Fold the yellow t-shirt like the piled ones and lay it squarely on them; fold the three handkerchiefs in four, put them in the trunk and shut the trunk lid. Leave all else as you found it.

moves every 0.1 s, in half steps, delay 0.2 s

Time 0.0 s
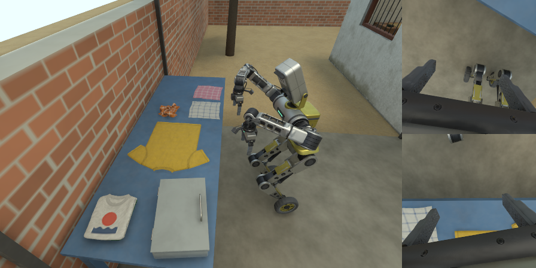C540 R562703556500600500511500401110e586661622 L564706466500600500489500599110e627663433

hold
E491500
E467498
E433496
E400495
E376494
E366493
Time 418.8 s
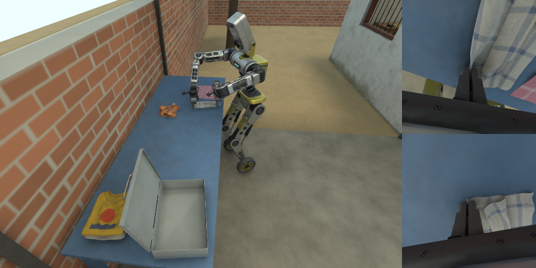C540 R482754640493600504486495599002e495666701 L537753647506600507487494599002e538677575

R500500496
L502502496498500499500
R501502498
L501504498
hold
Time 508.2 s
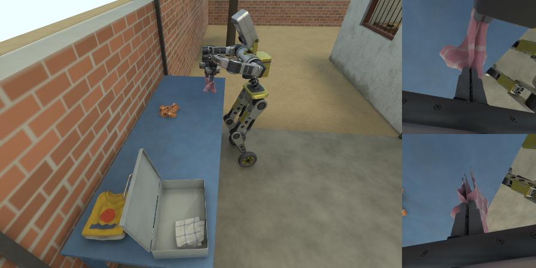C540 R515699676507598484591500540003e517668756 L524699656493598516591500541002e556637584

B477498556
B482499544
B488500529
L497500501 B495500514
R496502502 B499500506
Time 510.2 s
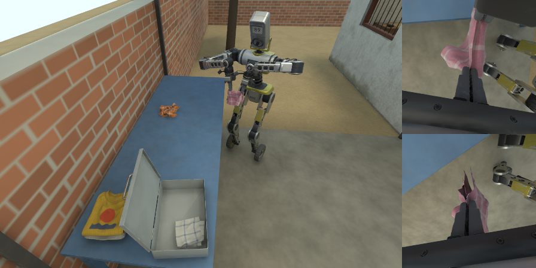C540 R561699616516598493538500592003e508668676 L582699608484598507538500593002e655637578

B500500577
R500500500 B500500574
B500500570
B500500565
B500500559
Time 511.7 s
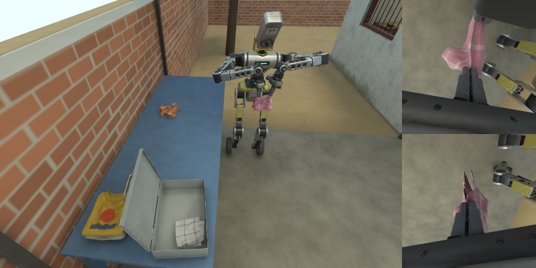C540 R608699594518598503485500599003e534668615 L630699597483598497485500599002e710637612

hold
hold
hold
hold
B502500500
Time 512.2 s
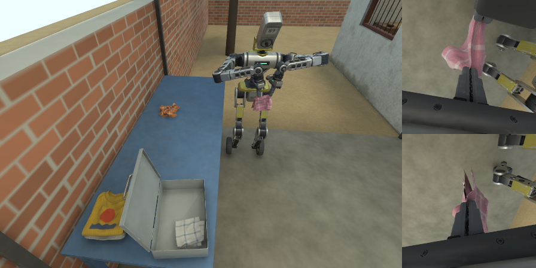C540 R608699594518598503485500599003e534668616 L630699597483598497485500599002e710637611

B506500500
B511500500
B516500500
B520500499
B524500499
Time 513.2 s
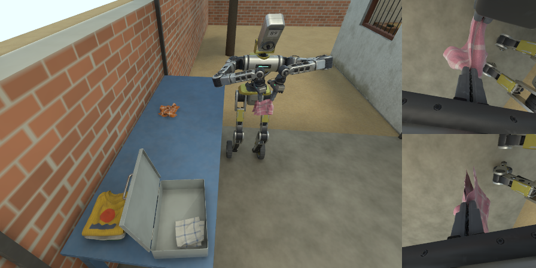C540 R607699576518598502486500599003e533668600 L629699579483598497485500599002e709637595

B547500499
B550500499
B553500499
B556500499
B559500499
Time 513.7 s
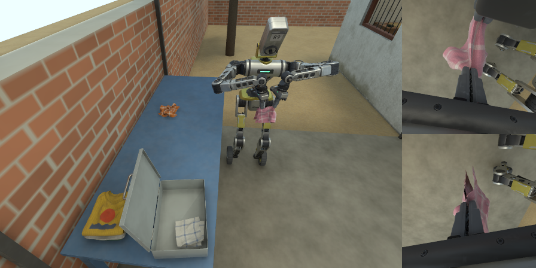C540 R605699551518598502486500599003e531668576 L627699555483598498485500599002e707637571

B561500499
B564500499
B566500499
B568500499
B570500499
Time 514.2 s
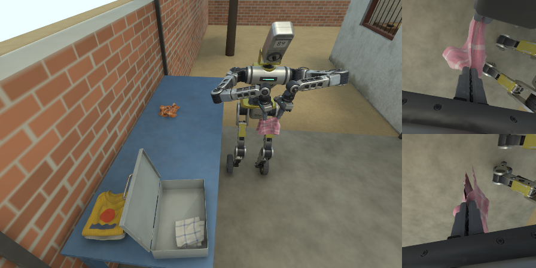C540 R602699519518598502486500599003e529668544 L624699522483598498486500599002e705637539

B572500499
B573500499
B574500499
B575500499
B576500498
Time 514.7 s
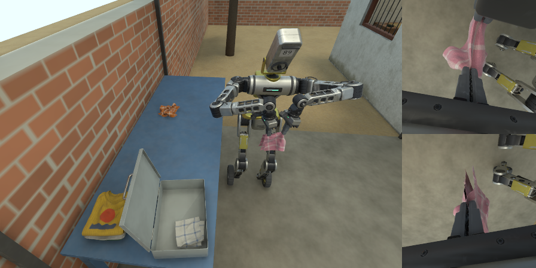C540 R599699480518598502487500599003e526668507 L621699483483598498486500599002e702637500

B576499498
B576499499
B576500499
B575500499
B575500499
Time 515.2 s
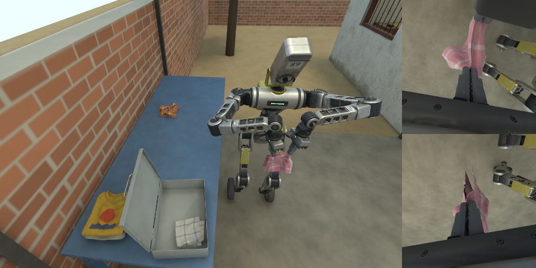C540 R595699439518598502487500599003e522668466 L617699442483598498487500599002e698637459

B574500499
B573500498
B571500498
B570500499
B568500499
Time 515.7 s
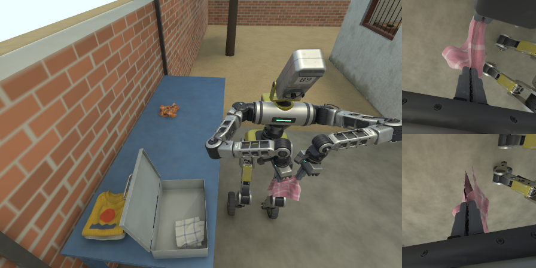C540 R591699399518598502488500599003e518668426 L614699402483598498487500599002e694637418

B566500499
B564500499
B562500499
B559500499
B556500499
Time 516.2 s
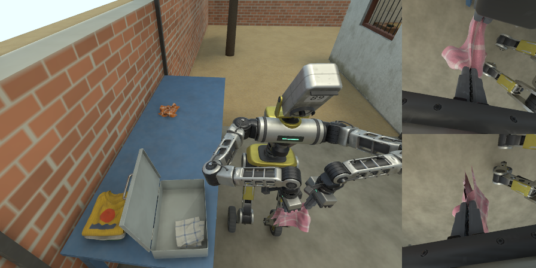C540 R588699363518598502488500599003e515668390 L610699366483598498488500599002e691637381

B553500499
B550500499
B546500499
B543500499
B539500499
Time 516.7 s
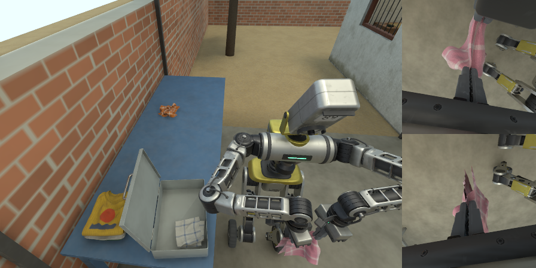C540 R585699334518598502489500599003e512668361 L607699337483598498488500599002e688637351

B535500500
B531500500
B528500499
B524500499
B519500500
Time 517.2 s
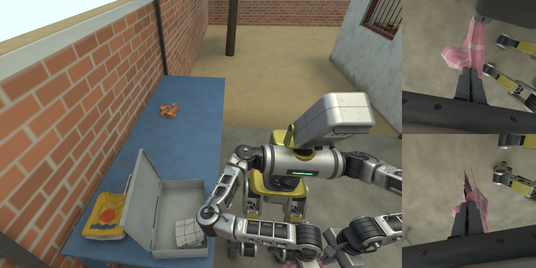C540 R583699315518598502489500599003e510668340 L605699317483598498488500599002e686637330

B515500500
B511500500
B507500500
B502500499
B500500496
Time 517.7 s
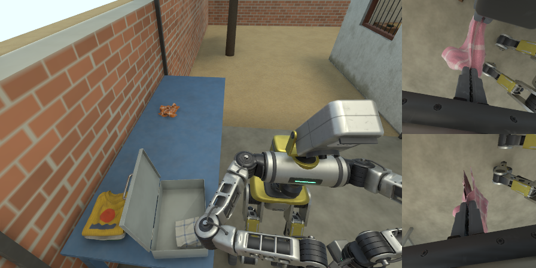C540 R582699306518598502489500599003e509668331 L604699308483598498488500599002e685637320

B500500490
B500500483
B500500475
B500500468
R498500500 L498500500 B500500462
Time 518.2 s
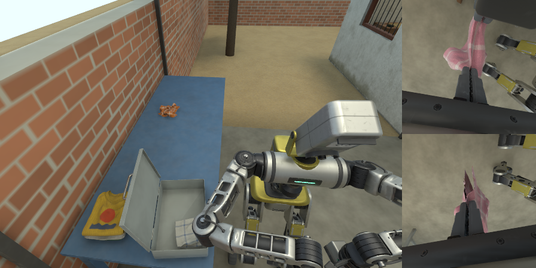C540 R578699307518598501493500600003e507668333 L601699308483598499492500600002e682637318

R498500500 B500500456
B500500450
B500500444
B500500439
B500500435
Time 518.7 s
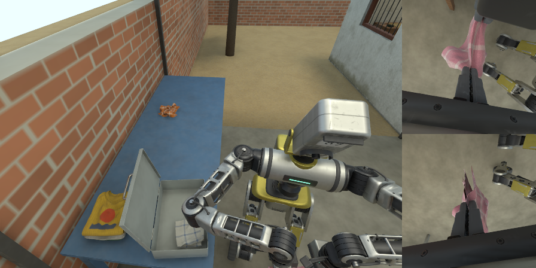C540 R563699312518598498509500600003e497668348 L585699310483598502508500600002e668637306

R498500501 B500500431
B500500427
L498500501 B500500423
B500500420
B500500418
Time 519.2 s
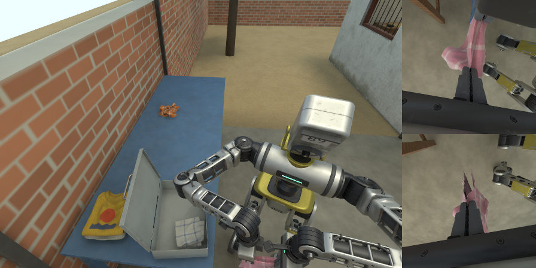C540 R541699325517598494534500594003e487668376 L562699317484598506534500594002e643637293

B500500417
B500500416
B500500415
B500500415
B500500416
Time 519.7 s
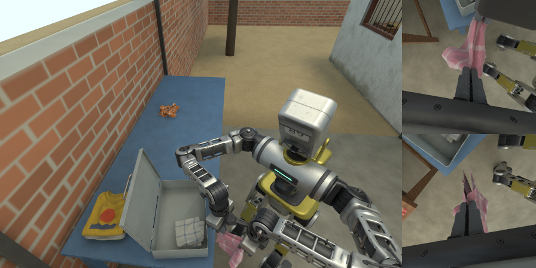C540 R521699348514598489561500579003e485668412 L538699334486598511561500579002e607637286

B500500418
B500500419
B500500422
B500500425
B500500429
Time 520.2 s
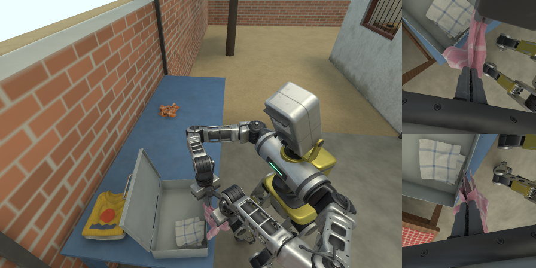C540 R508699375510598485583500556003e494668448 L520699357490598514582500557002e571637290

B500500433
B500500437
B500500442
B500500448
R500500498 L500500498 B500500454
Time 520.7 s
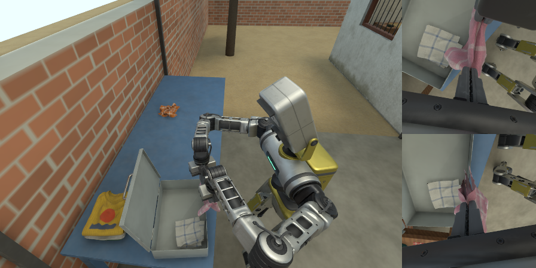C540 R504699400506598483594500533003e510668475 L511699379494598516594500534002e543637302

B500500460
B500500466
B500500472
B500500479
B500500487
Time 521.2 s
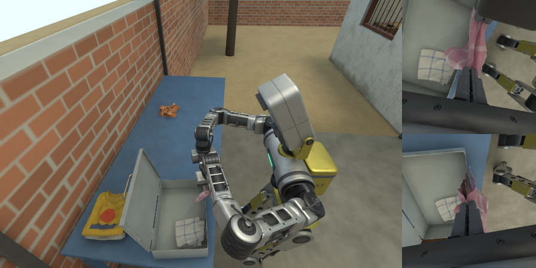C540 R505699415503598482598500518003e523668489 L509699394497598517598500519002e527637313

R500500498 L500500498 B500500494
hold
hold
hold
hold
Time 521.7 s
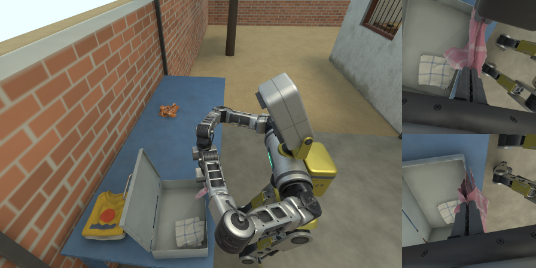C540 R506699418503598482599500515003e527668493 L509699397497598517599500515002e523637317

hold
hold
hold
hold
hold
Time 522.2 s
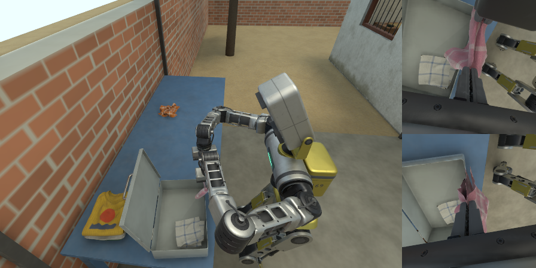C540 R506699418503598482599500515003e527668492 L509699397497598517599500515002e523637317

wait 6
R510500500 L512500500500502500500
R522502501500502500500 L524502499
R536504501 L534502499
R544506501 L542506499
R546510501 L548510499
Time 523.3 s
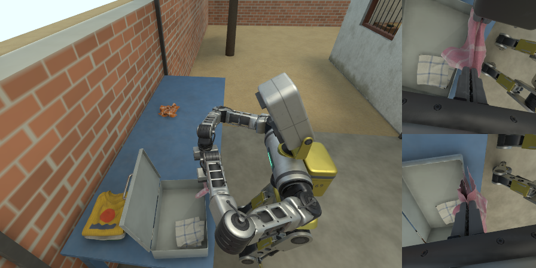C540 R508699418502598482599500514003e528668493 L511699397498598517599500514002e524637316

R546514501 L548514499
R542518501 L542516501
R536520501 L536520501e500494506
R530526501 L530528501
R526534501 L524536501500502500500
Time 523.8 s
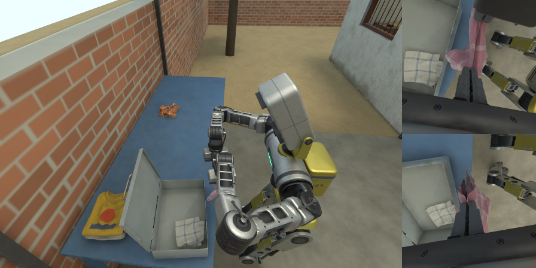C540 R520702419502598482599500514003e530670496 L523702397497598517599500515002e524637316

R520544501 L518544501500504500500
R512548500500502500500 L512548500500504500500
R498546500500504500500 L496546498500504500500
R484542502502506500500 L480542499500504500500
R470538501 L466536499500504500500
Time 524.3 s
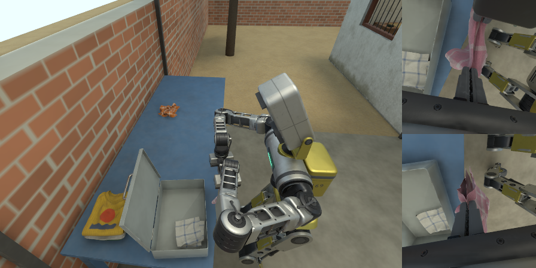C540 R526712419502598482599500513003e532676498 L529712397498598517599500513002e522639318

R462532499500504500500 L458532497500504500500
R458526497498504500500 L454526497500504500500
R458520499500504500500 L454520497500504500500e498508500
R456514499500504500500 L452514499500504500500e498506502
R452512499500504502500 L450510499
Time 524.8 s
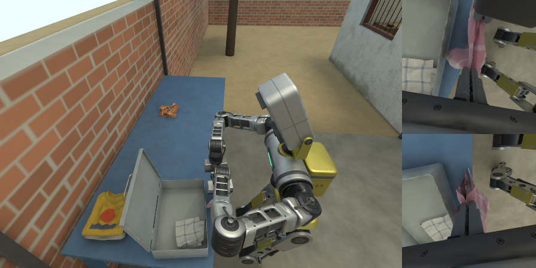C540 R518722419502598482600500509003e532681498 L520722396499598518600500509002e520646318

R450512499 L450512499500502500500
R452512499500502500500 L450514499500504500500
R456516499500504498500 L452516499
R456520499 L454520497500502498500
R456522499500502498500 L456522497500502496500
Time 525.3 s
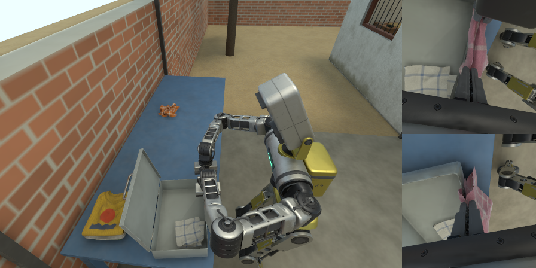C540 R506726418501598483600500506003e531682494 L507726396499598518600500506002e519650319

R458524497500500496500 L456524499500502496500
R460528499500500494500 L458526499500502496500
R462530499500500494500 L460528499500502496500e491518518
R464532499500500496500 L464532499500502494500
R464532499500500496500 L466534499500502494500
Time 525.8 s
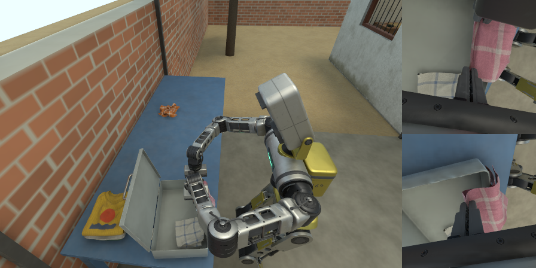C540 R494732418505598483600496505003e528683489 L495732395503598518600496504002e517656321

R466534499500500496500 L466536499
R466536499502500496500 L466536499500500496500
R468538499502498494500 L468536499500500494500
R466538499500498494500 L466536499500502494500
R464536499500500496500 L464536499500502496500
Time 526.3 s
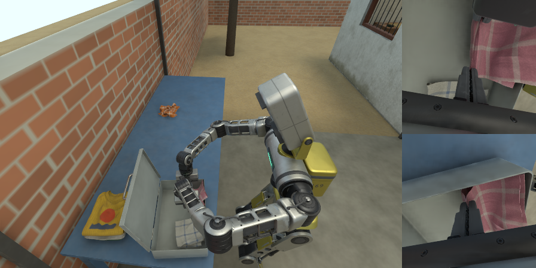C540 R485741417510598483599491505003e526686482 L485741395508598518600491502002e515663326

R464530499500500496500 L464532499500500496500
R464522497 L464522499
R464512497 L464512497
R470506499 L470506499500500500500
R478504499 L478504499
